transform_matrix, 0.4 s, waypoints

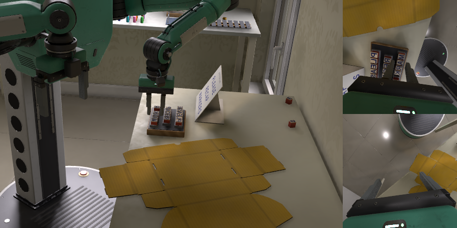R 459 -352 274, 0 0 -100, 0 100 0, 110. L 415 68 71, 1 -1 -100, -83 -55 0, 31. Base. Camera 1194 -988 754, -50 73 -47, 81 58 6
right matrix: -1.000 0.000 -0.003 0.459 0.000 1.000 0.002 -0.352 0.003 0.002 -1.000 0.274; gripper: 0.110
left matrix: 0.554 -0.833 0.009 0.415 -0.833 -0.554 -0.009 0.068 0.012 -0.002 -1.000 0.071; gripper: 0.031
base: 0.000 0.000 0.000

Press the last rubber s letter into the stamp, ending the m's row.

right matrix: -1.000 0.000 -0.002 0.459 0.000 1.000 0.001 -0.352 0.002 0.001 -1.000 0.274
left matrix: 0.954 -0.301 0.009 0.473 -0.301 -0.954 -0.014 0.106 0.012 0.010 -1.000 0.094
